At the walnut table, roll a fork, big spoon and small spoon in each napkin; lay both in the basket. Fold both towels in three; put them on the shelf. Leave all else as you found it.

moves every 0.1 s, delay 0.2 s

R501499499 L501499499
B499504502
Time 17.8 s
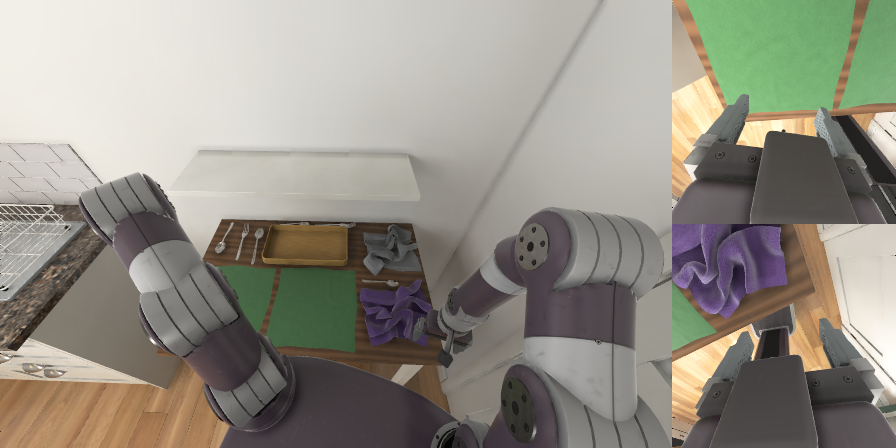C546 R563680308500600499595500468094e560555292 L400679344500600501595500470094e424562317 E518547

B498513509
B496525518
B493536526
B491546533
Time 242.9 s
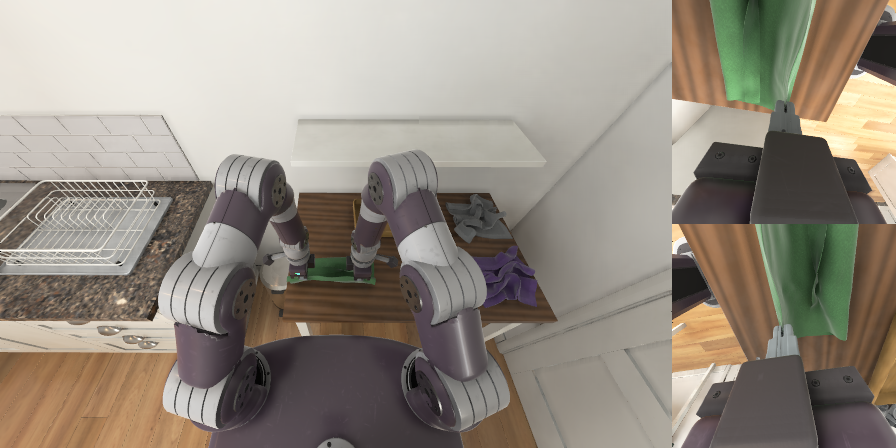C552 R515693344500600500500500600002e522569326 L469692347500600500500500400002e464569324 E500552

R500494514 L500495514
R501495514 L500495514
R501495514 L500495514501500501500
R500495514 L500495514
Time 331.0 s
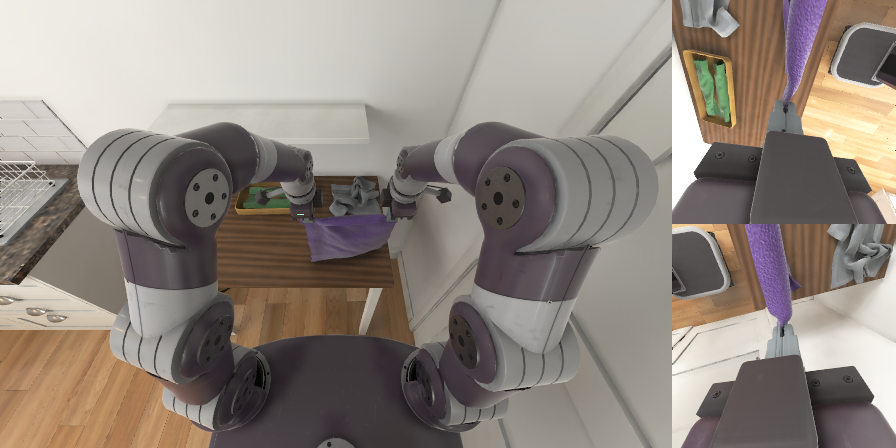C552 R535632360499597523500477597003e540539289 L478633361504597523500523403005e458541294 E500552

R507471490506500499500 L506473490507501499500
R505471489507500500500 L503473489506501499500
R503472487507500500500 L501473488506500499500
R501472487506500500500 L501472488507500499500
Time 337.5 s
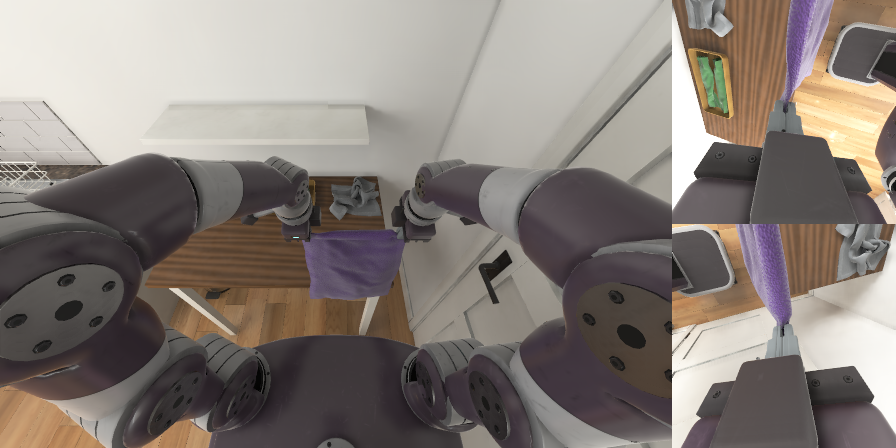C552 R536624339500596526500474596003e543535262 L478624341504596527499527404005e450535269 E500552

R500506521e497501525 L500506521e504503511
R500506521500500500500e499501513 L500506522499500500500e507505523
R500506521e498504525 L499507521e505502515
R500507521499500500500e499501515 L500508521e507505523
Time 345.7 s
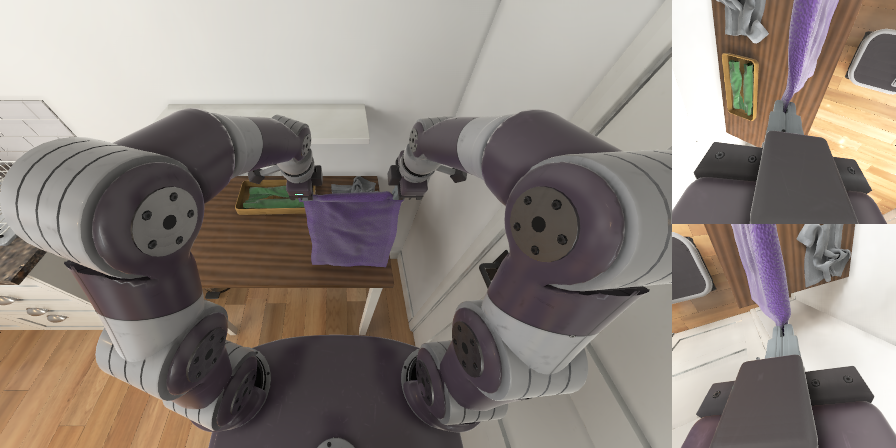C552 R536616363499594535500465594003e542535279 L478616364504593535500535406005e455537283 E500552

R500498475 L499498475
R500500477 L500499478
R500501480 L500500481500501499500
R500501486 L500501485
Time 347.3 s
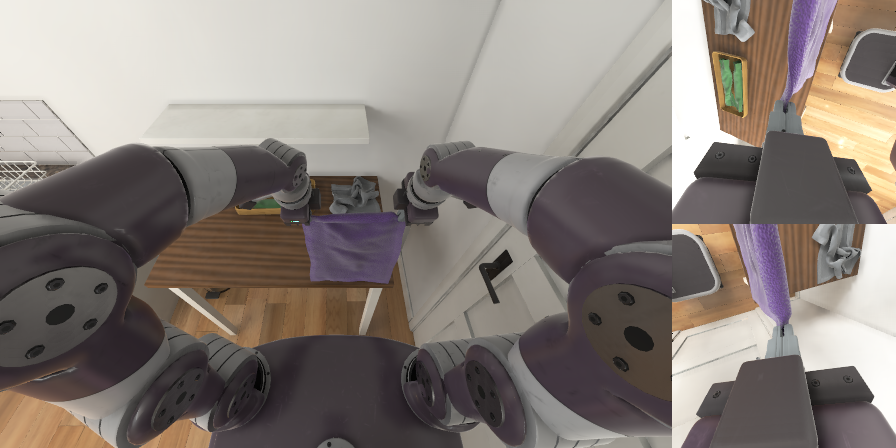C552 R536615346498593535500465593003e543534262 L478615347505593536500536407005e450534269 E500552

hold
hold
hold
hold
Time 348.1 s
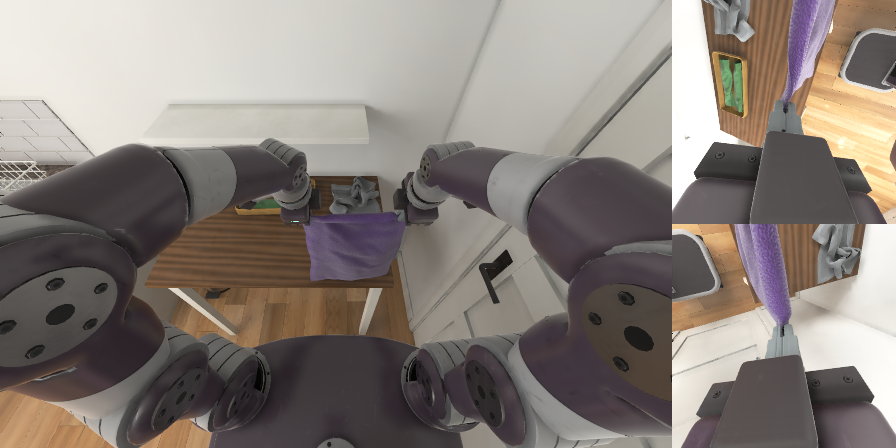C552 R536615346498593535500465593003e543534262 L478615347505593536500536407005e450534269 E500552

hold
hold
hold
hold
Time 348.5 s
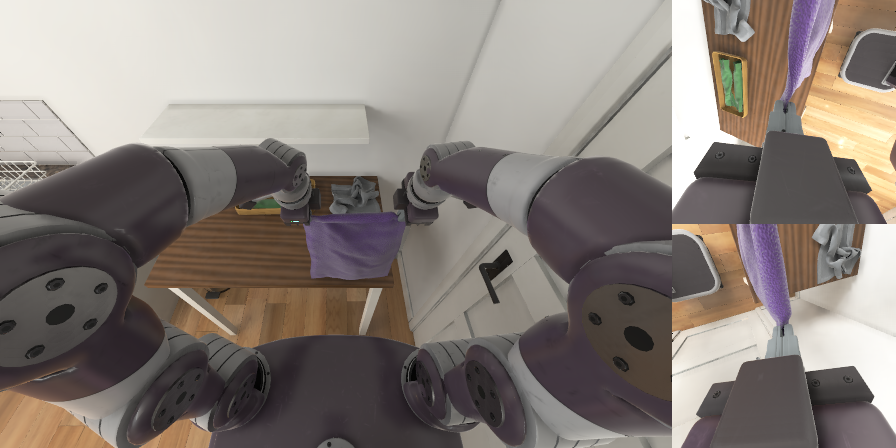C552 R536615346498593535500465593003e543534262 L478615347505593536500536407005e450534269 E500552

hold
hold
hold
hold
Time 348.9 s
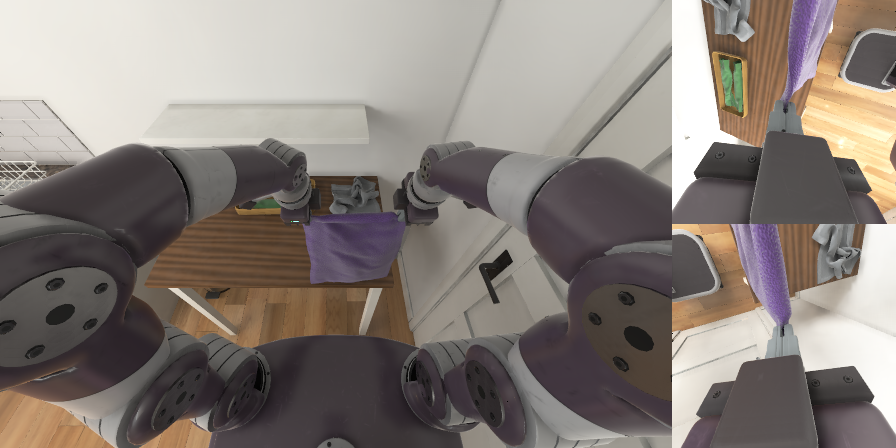C552 R536615346498593535500465593003e543534262 L478615347505593536500536407005e450534269 E500552

hold
hold
hold
hold
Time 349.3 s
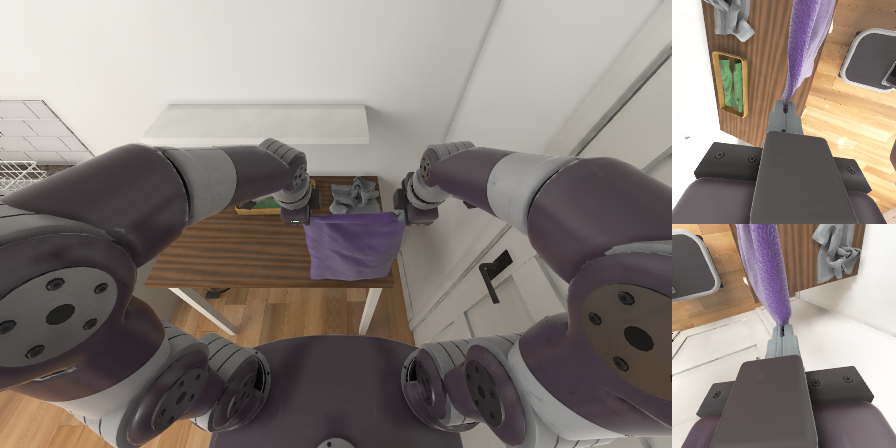C552 R536615346498593535500465593003e543534262 L478615347505593536500536407005e450534269 E500552

hold
hold
hold
hold
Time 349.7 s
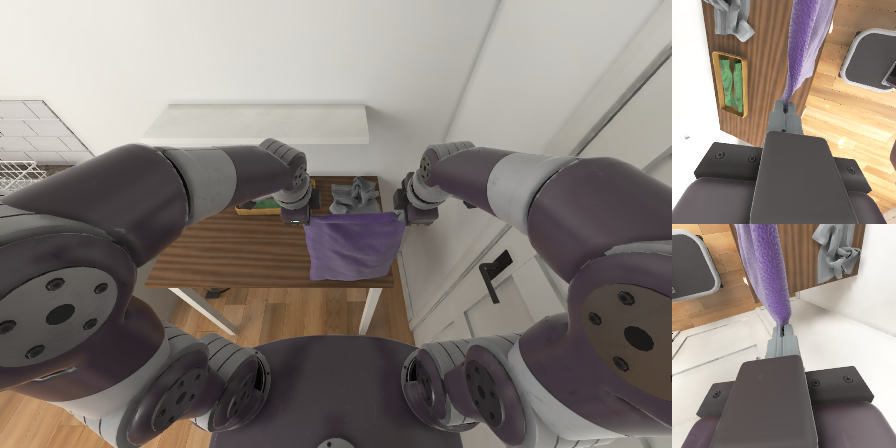C552 R536615346498593535500465593003e543534262 L478615347505593536500536407005e450534269 E500552

hold
hold
hold
hold
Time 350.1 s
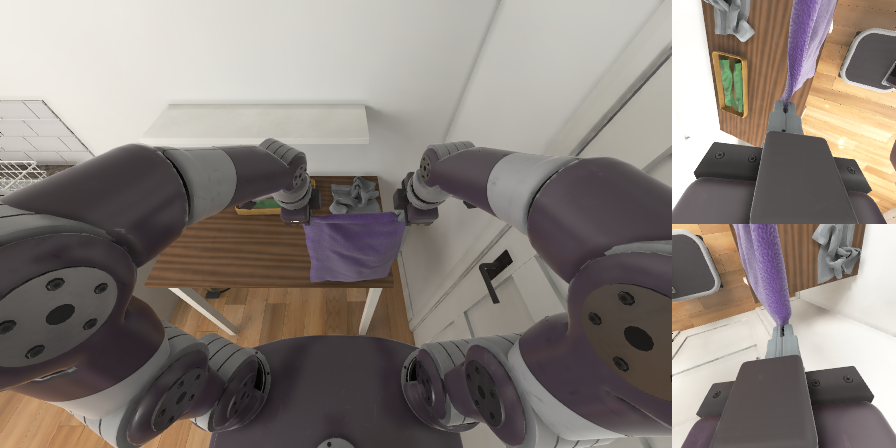C552 R536615346498593535500465593003e543534262 L478615347505593536500536407005e450534269 E500552

hold
R500501503 L499500503
R500502507 L499501508
R500504513500501500500 L500504514499500500500
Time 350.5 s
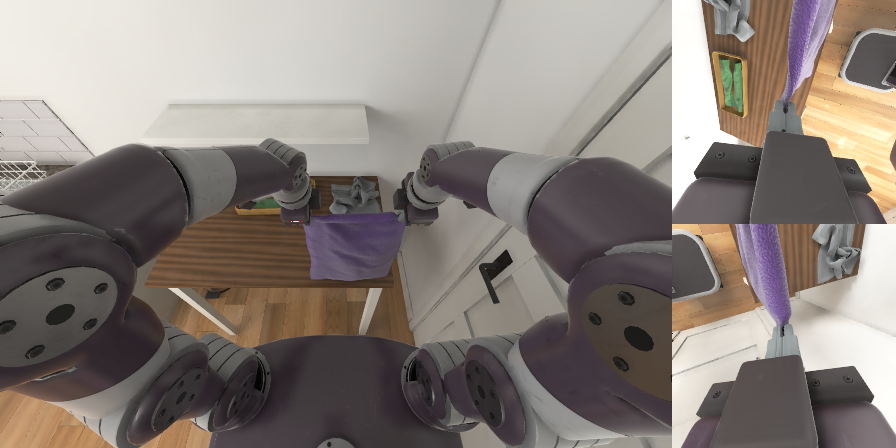C552 R536615346498593535500465593003e543534262 L478615347505593536500536407005e450534269 E500552

R500506518499501500500 L500506518498500501500
R500511520498500500500 L499510521498499501500
R499516520498500500500 L499515521498499500500
R499518520498500500500 L499518520498500500500
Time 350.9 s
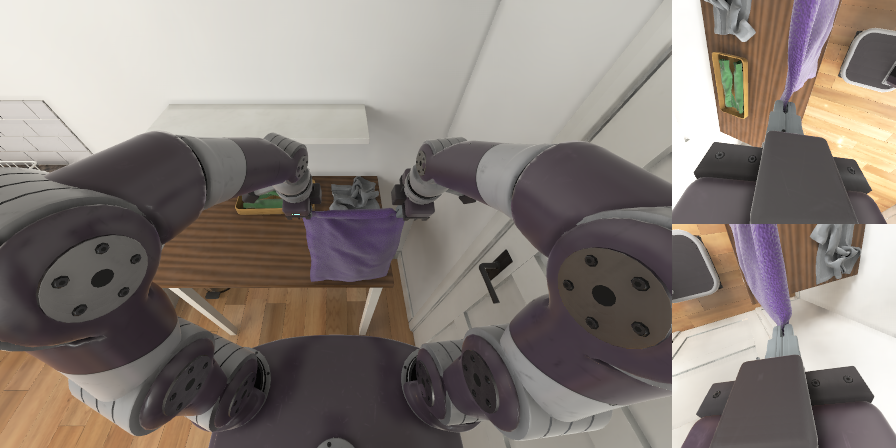C552 R536617351499594534500466594003e543534269 L478617353505594534500534406005e452535275 E500552

R499519519498500499500 L499519519498500501500
R500519519 L500519518
R500519519500500500500 L500520518499500500500
R500519518499500500500 L499520519
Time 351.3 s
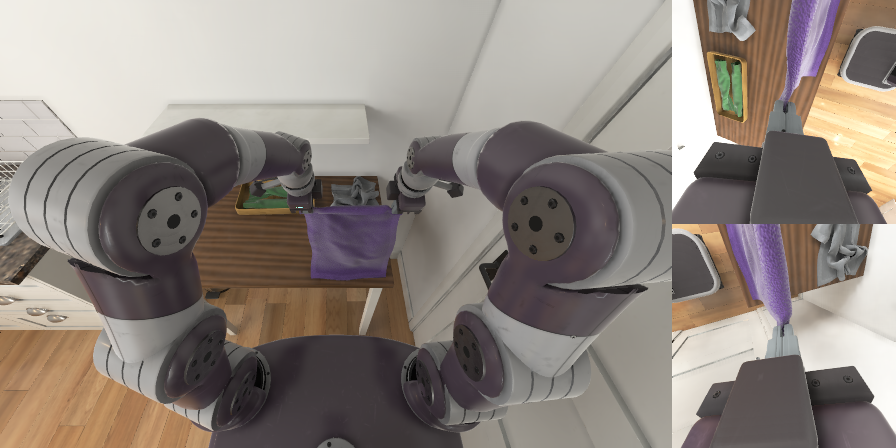C552 R536625360499595530500470595003e541536282 L478624362504595530500530405005e456538287 E500552

R500520519 L499519519499500500500
R499520519499500500500 L500519519
R499519519 L500519519
R500519519 L500519519499500501500
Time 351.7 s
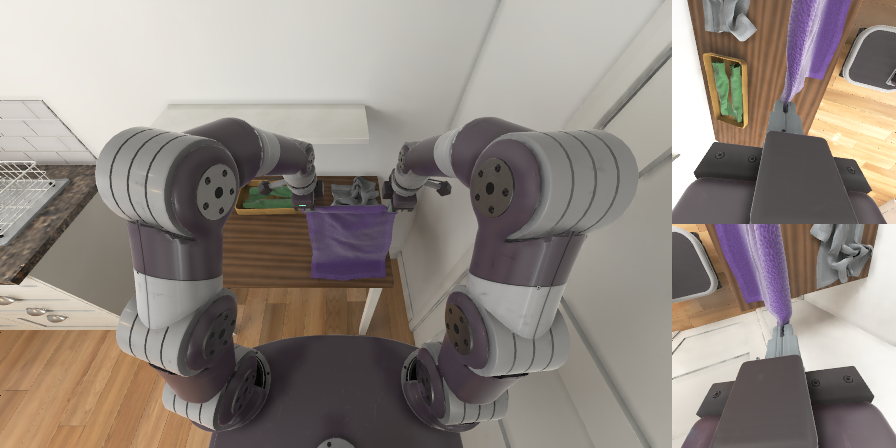C552 R536634369499596528500472596003e541541295 L478634371503596528500528404005e459543298 E500552

R500519519499500500500 L500519518
R500519519 L500520519499500500500
R500519519 L499520519
R500519519500500500500 L499519519500500500500
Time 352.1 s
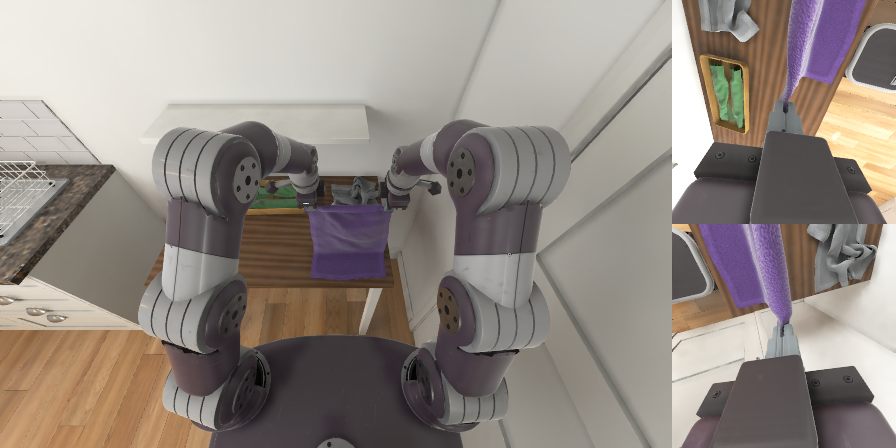C552 R536643378499596527500473596003e540547306 L478642380502596526500526404005e461549309 E500552

R500519519 L499519519
R500519519 L500519519
R500519519 L500520519
R500519520502500500500 L500520519501500500500
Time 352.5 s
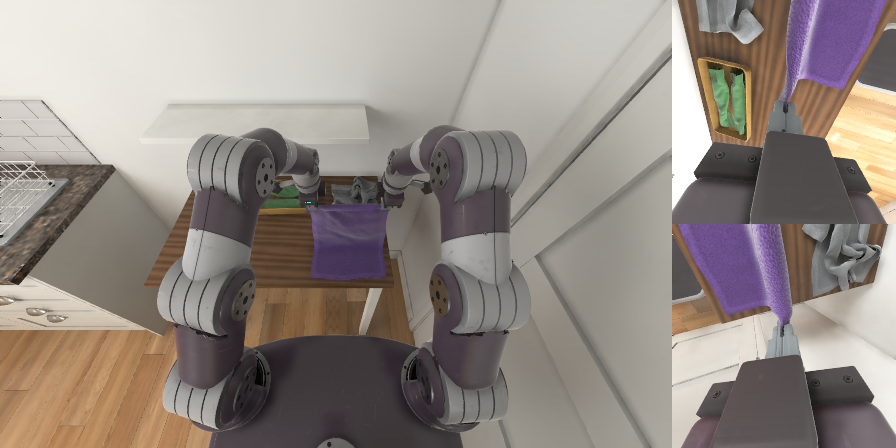C552 R536652387499597525500475597003e540554316 L478652389503597525500525403005e462557318 E500552

R499519520 L499519519502500500500
R499519519502500500500 L499519519503500500500
R500519519503500500500 L499520519503500500500
R500519520503500500500 L500520520
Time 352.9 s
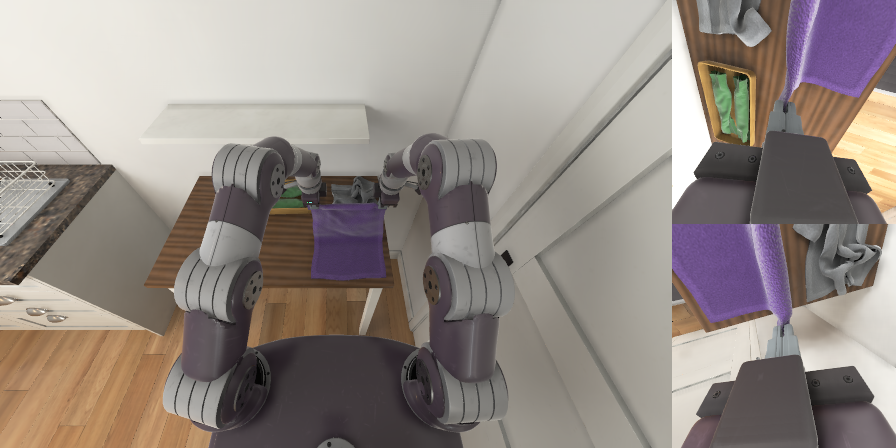C552 R536662396499596527500473596003e539563325 L478661398502596526500526404005e463567326 E500552

R500519520503500500500 L500519520502500500500
R500519519503500500500 L500519520503500500500
R500519519503500500500 L499519519503500500500
R499519520 L499519519503500500500
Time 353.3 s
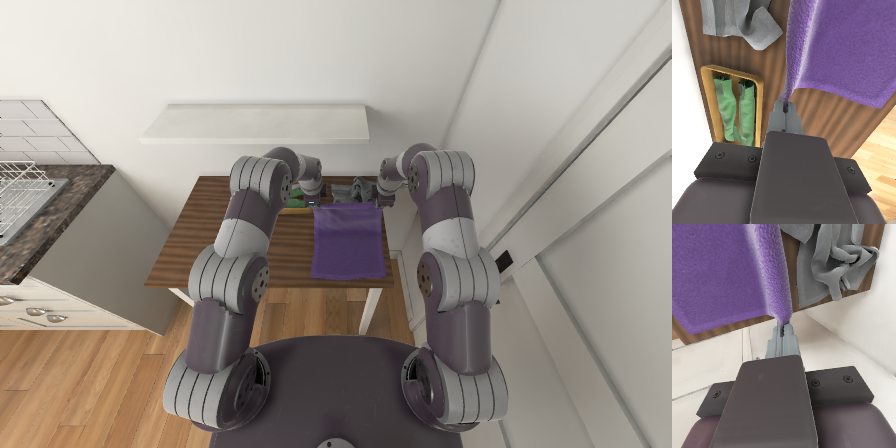C552 R536671405499596530500470596003e539573332 L478670407502596529500529404005e464577333 E500552

R499519519502500499500 L500519519503500500500
R500517517503500499500 L500517518503500500500
R500514515503500500500 L500515515
R500510511 L500510511502500500500
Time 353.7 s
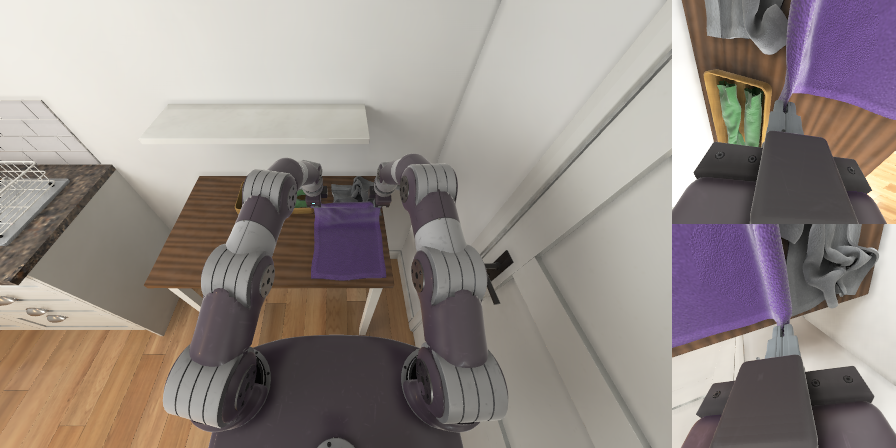C552 R536680414500595532500468595003e539585338 L478679416502595532500532405005e464590338 E500552

R500506507502500500500 L499506507
L499502502
R499499499
hold
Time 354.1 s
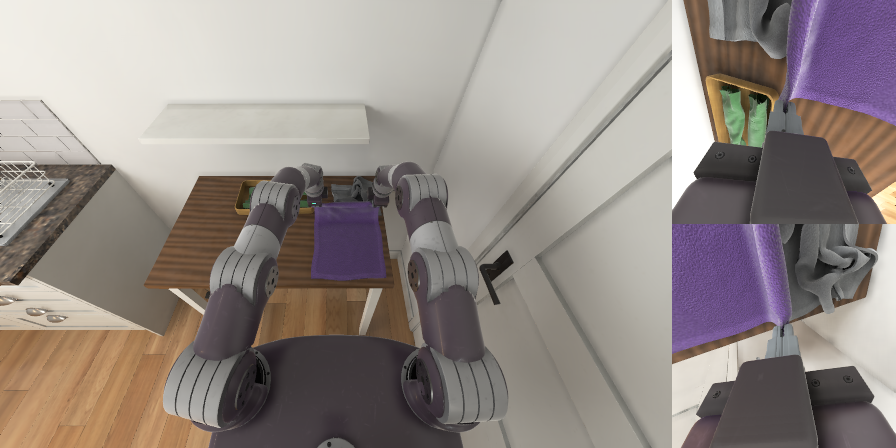C552 R536686419499594534500466594003e539593340 L478685421502594534500534406005e464599341 E500552

R500499499
hold
hold
hold
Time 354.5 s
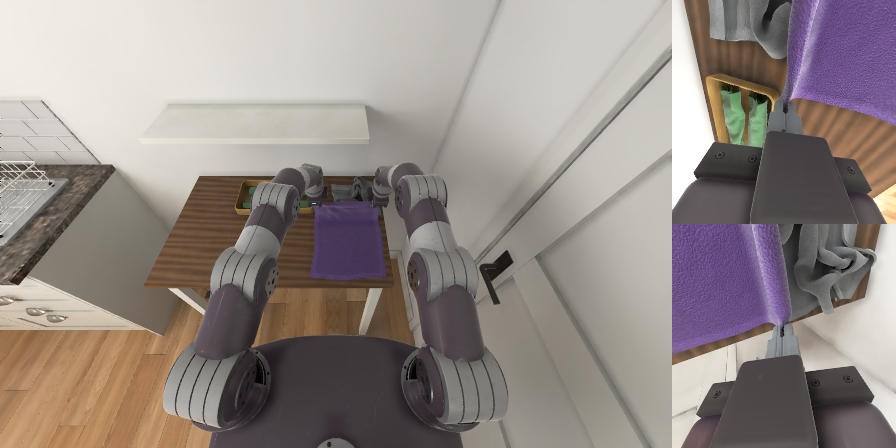C552 R536686419500594535500465594003e539593341 L478685422502594534500534406005e464599341 E500552

hold
R500501499 L500501499
R500504500500500500500 L500505499
R500509500 L500509500
R500513500499500500500 L501511500
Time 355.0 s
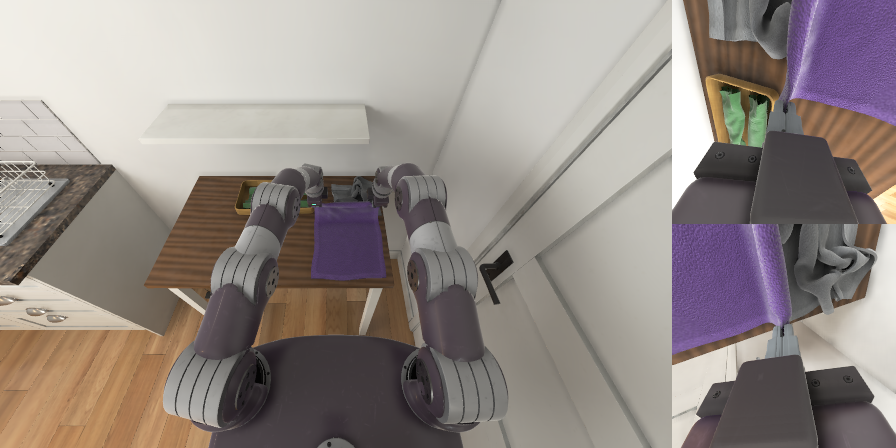C552 R536686420500594535500465594003e539594341 L478686422502594534500534406005e464600341 E500552

R501515498 L501513498499500500500
R501516496498500500500 L501515495498500500500
R500516492497500500500 L500515491498500500500
R500515489497500500500 L500515489497500500500
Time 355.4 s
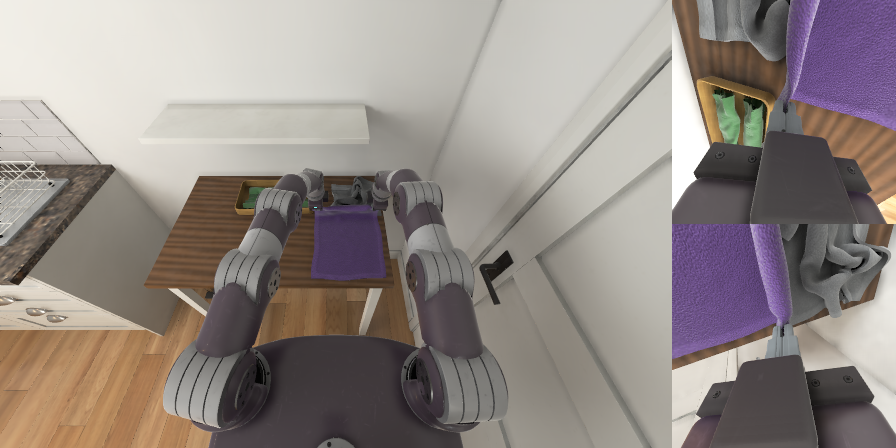C552 R536693419499594533500467594003e539599342 L479691422502594533500533406005e465604342 E500552

R500515487496500500500 L500515487496500500500
R500515487496500500500 L499515486496500500500
R500514486496500500500 L499513485496500500500
R500513485496500500500 L500513484495500500500
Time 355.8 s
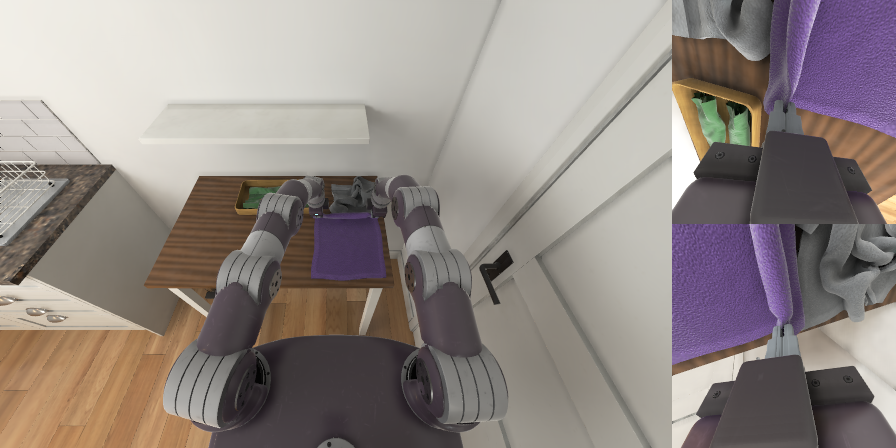C552 R536700415499596528500472596003e539603342 L479699417502596528500528404005e465608342 E500552

R500513484496500500500 L500513484495500500500
R500513484496500500500 L500513484496500500500
R499511486496500500500 L500512485496500500500
R499510488496500500500 L499509487497500501500
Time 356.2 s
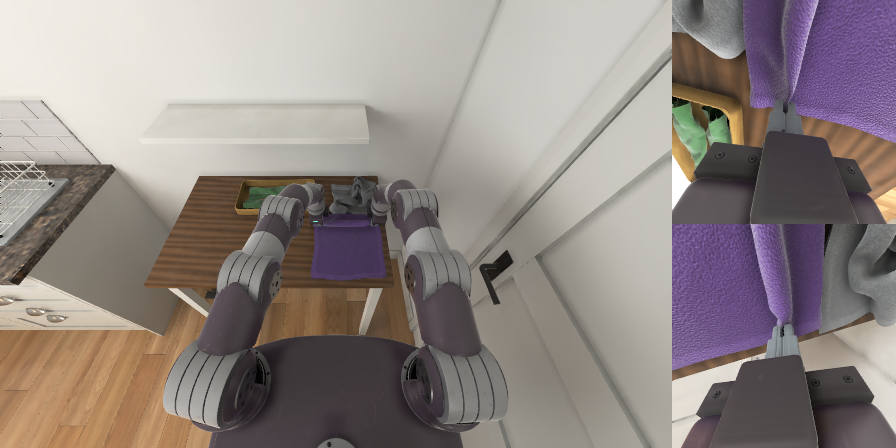C552 R536706409499598522500478598003e539605343 L479705411502598522500522402005e465610342 E500552

R500507490 L499507490498500501500
R500504493498500500500 L500504493498500500500
R500502496 L500502495
hold
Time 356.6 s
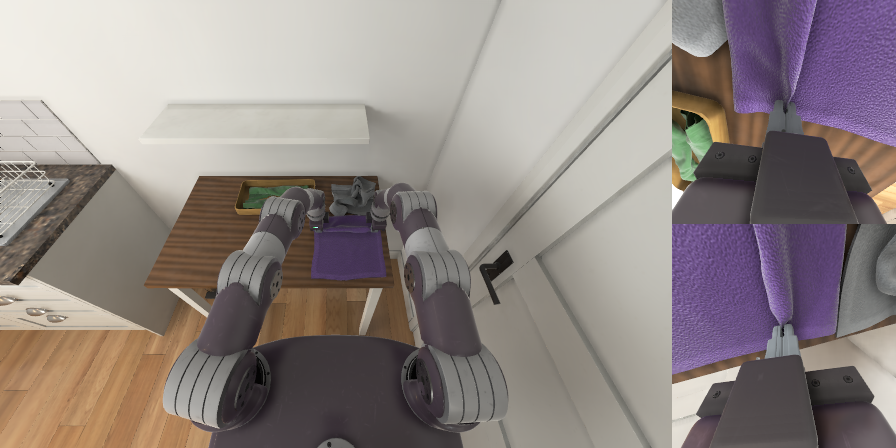C552 R536710405499598518500482598003e539607343 L479709407501598518500518402005e466611342 E500552

hold
hold
R500499497 L500499497
R500498495 L500498495
R500497492501500499500 L499498492
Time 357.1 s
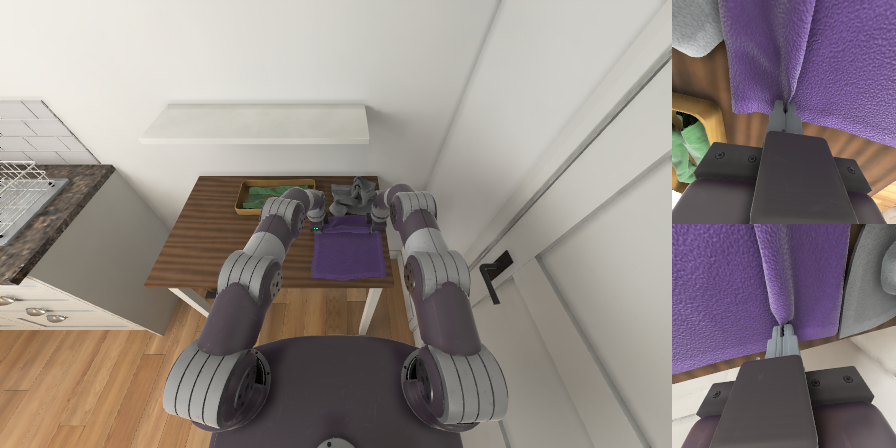C552 R536711405499599517500483599003e539607343 L479710406502598517500517402005e466611342 E500552

R500497490 L499497490
R500497492 L499497491
R500498494 L500498494
L500499497
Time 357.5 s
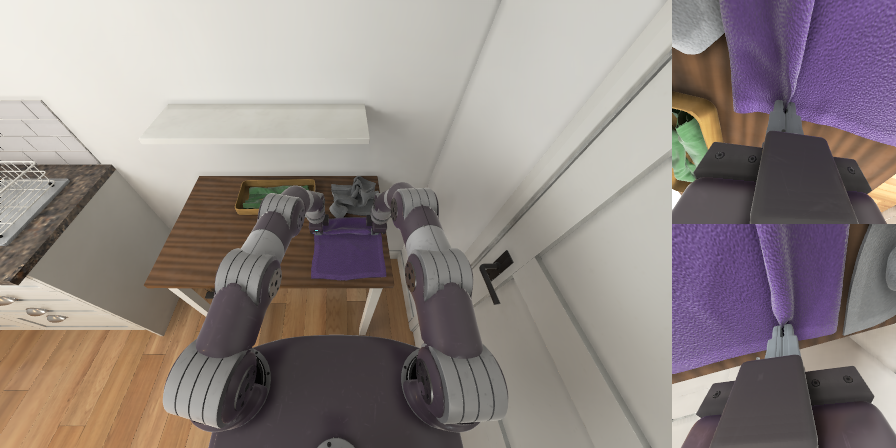C552 R536710402500598518500482598003e539604342 L479709404502598518500518402005e466608341 E500552

hold
hold
R499498498500500500510 L499499498500499500510
R499498497500500500526 L500499496500499500525
R500498495 L500498495500500500500
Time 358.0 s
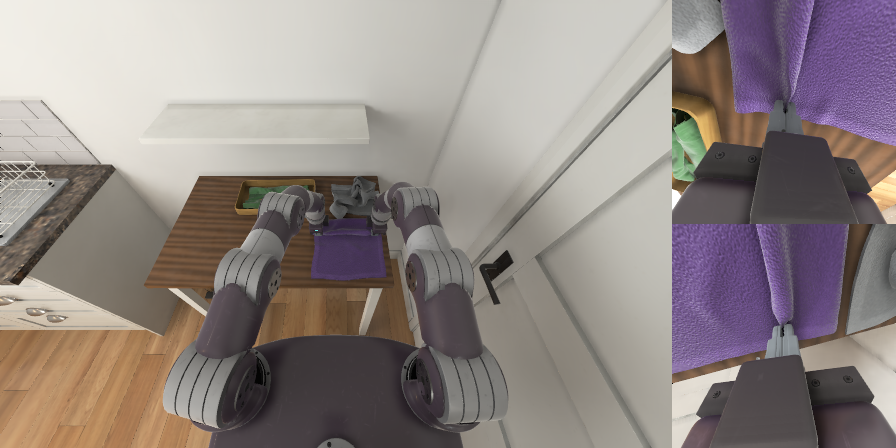C552 R536710401500598518500482598003e539603342 L479709403502598517500517402005e466607341 E500552

R500498495500500500511 L500497495500500500511
R500495496 L500494496
R499492498 L500491498
R499489500 L499490500
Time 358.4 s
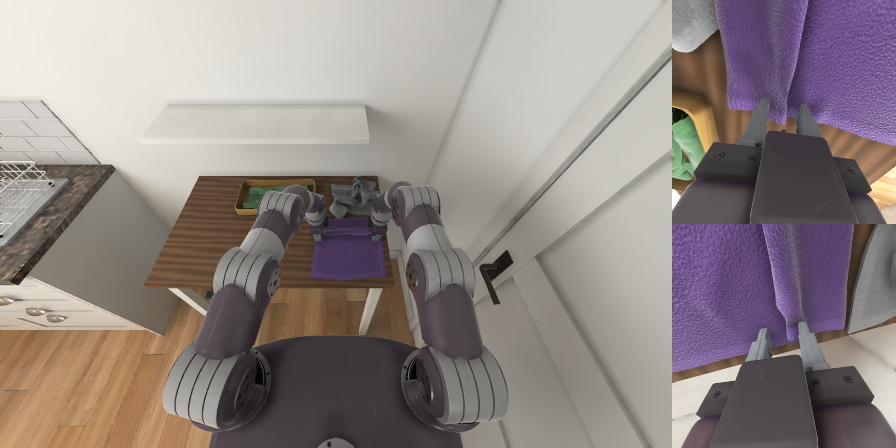C552 R536710400500598518500482598040e539602342 L479708401501598517501517402041e466605341 E500552

R500488502 L499489502
R500489502 L500489502
R500489503 L500489503
R500489503 L500489503
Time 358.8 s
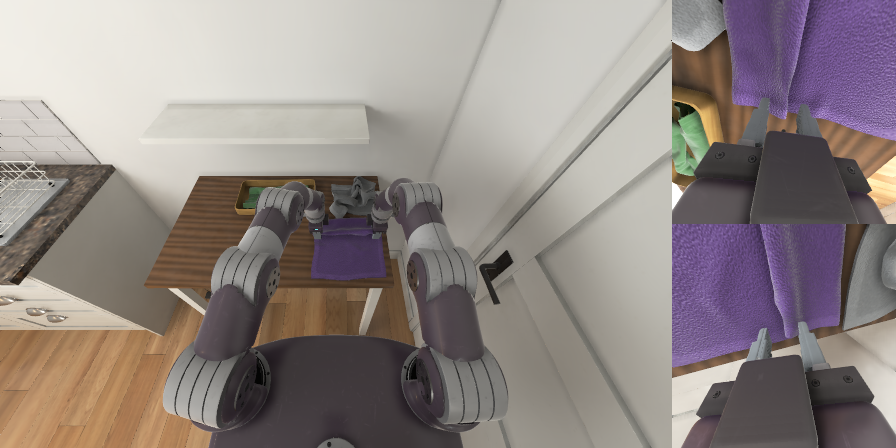C552 R536706400500598518500482598040e539599341 L479705402501598517501517402041e466602340 E500552

R500489503 L500489503
R500490502 L500490502
R500491502 L499491502
R500493501 L499493501
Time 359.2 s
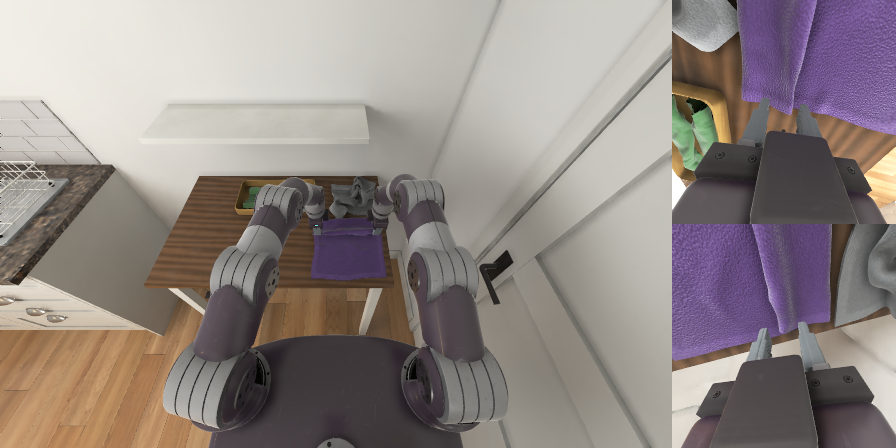C552 R536702401500598518500482598040e539596341 L479700403501598517501517401041e466600340 E500552

R500495500 L500495500
hold
hold
R499499499
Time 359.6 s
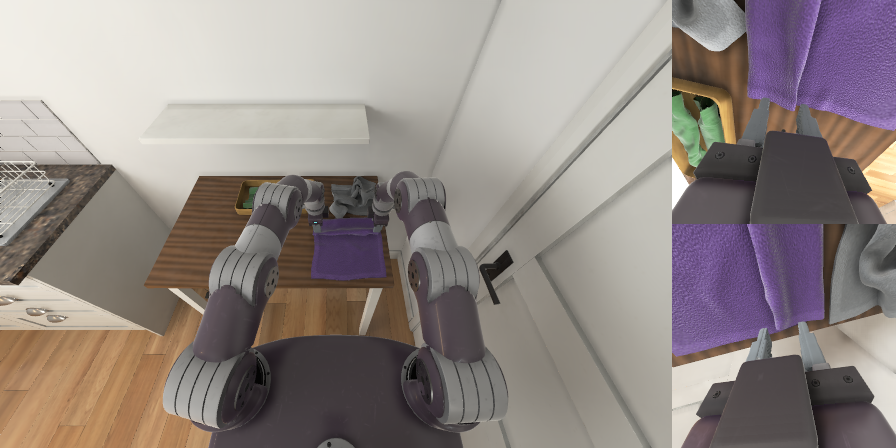C552 R536699402500598518500482598040e539595340 L479698404501598517501517402041e466599340 E500552

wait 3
R500499498
R500499497 L499499497 B501500500
R499499496 L498499495 B503499500
R498499494 L498499494 B505498500
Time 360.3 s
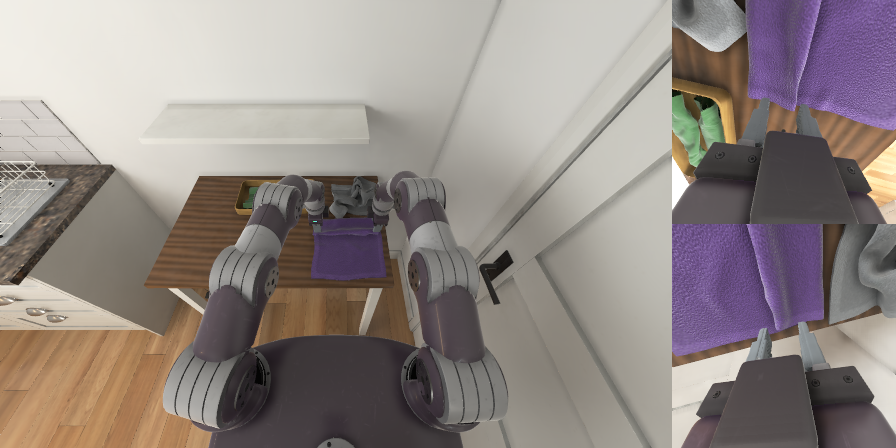C552 R536699402500598518500482598040e539595340 L479698404501598517501517401041e466599340 E500552

R498499493 L498499494 B507498500
R498499492 L498499492 B508498500
R497499490 L498499490 B509497501
R497499487 L497499488 B511497501
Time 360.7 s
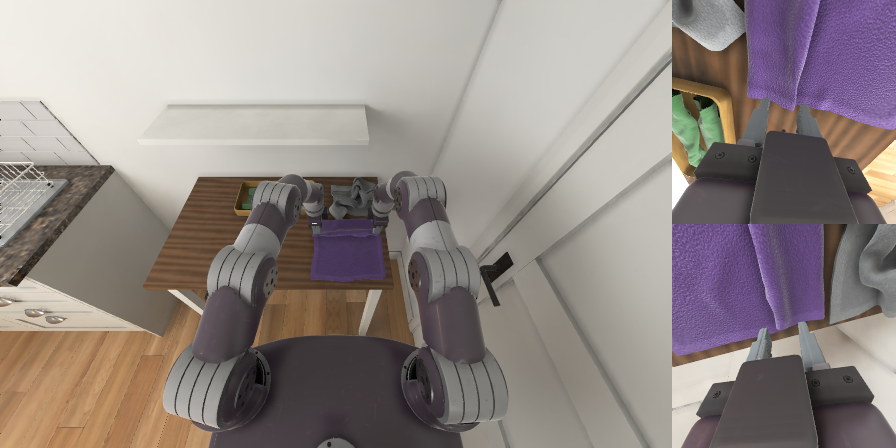C552 R536699401500598518500482598040e539593340 L478697403501598517501517402041e465597340 E500552

R497499487500501500500 L497499487 B512497500
R496499487 L496499487 B513496500
R496500486 L496499485 B514496500
R496499485 L496498485 B514496501
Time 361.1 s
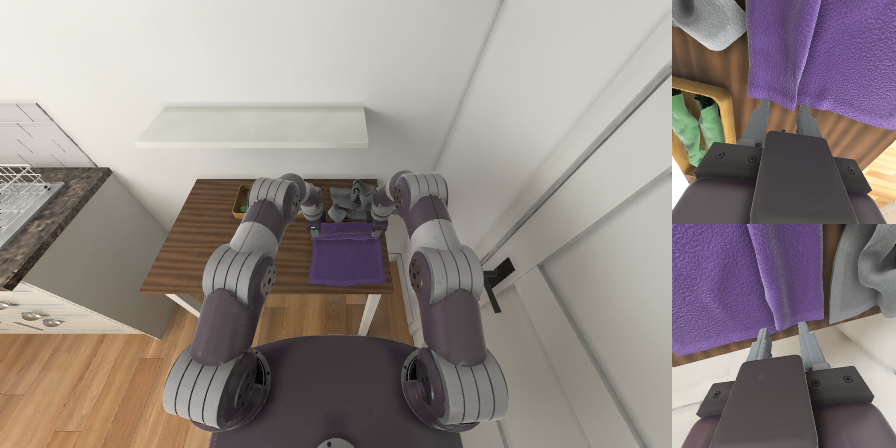C552 R534699396500598518501482598040e538590339 L477697398501598518501518402041e465593339 E500552

R496499484 L496499484500501500500 B515495501
R495499483 L496499484 B515495500
R496499484 L496499484 B516495500
R496499484 L496499484 B516496501
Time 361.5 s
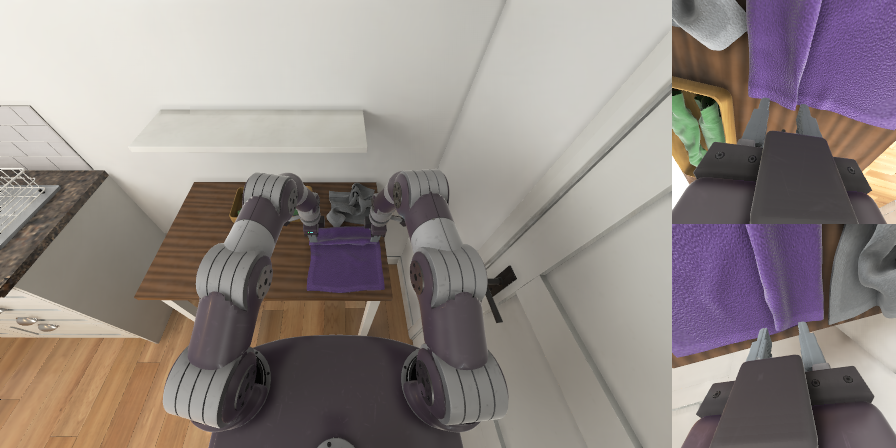C552 R533699390500598518501482598040e537587337 L475697392502598518500518402041e465589336 E500552

R495499484 L496499484 B515496501
R495499484 L495499484 B515496500
R496499484 L495499484 B515495500
R496499486 L496499486 B514495501
